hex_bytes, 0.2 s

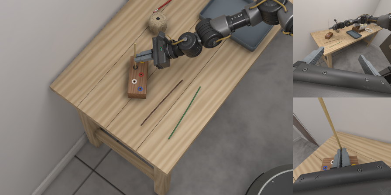R -59 1617 833, -90 43 -2, -4 -3 100, 3. L 269 1383 206, -17 37 91, 98 9 15, 110. Camera 1751, -2 92 38, 100 2 0

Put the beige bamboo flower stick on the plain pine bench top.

8788067CA800800800FFF800800800800800800000
